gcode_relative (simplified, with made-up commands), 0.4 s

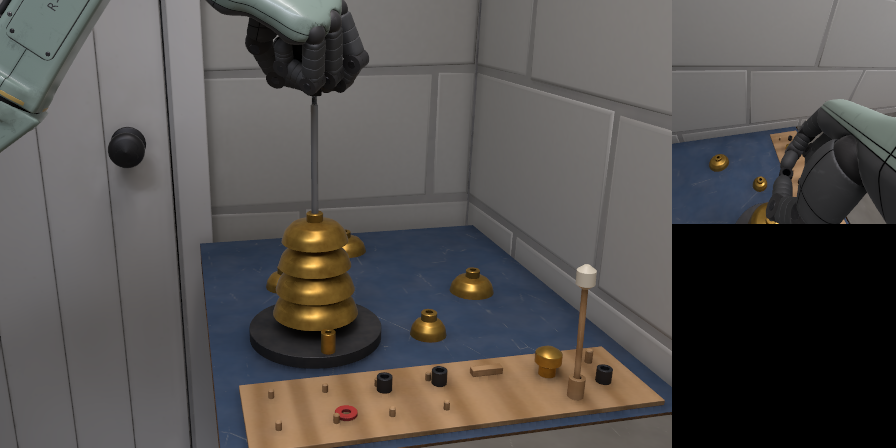R 597 -6 288, 27 33 -91, 77 -64 0, 2, tips 23 40 128, 25 69 131, 8 53 77, -13 51 67. Base. Camera 410 -749 400, 26 91 -32, 96 -27 0

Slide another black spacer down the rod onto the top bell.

G91 G1 X0.0 Y1.6 Z-11.0 A0.0 B0.0 C0.0 S0.0
